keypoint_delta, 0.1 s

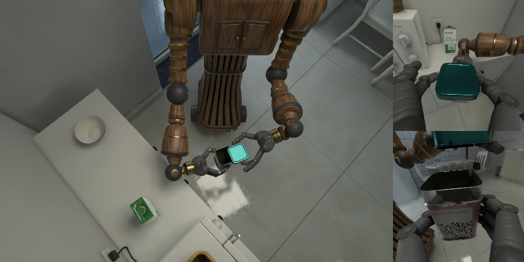R 115 1147 249, 94 20 28, 28 0 -96, 67, tips 0 -47 144, 23 37 146, 0 38 146, -23 38 146. L 178 1034 258, -88 34 -33, -35 0 94, 74, tips 0 46 145, 23 -77 145, 0 -46 146, -23 -77 145. Camera 1249, 0 95 32, 100 0 0

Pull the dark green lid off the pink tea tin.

R445507512516501468495501493t500529495i500482497m500482497r500482497 L499500500506500487495500514t500456486i500500500m500563472r500500500
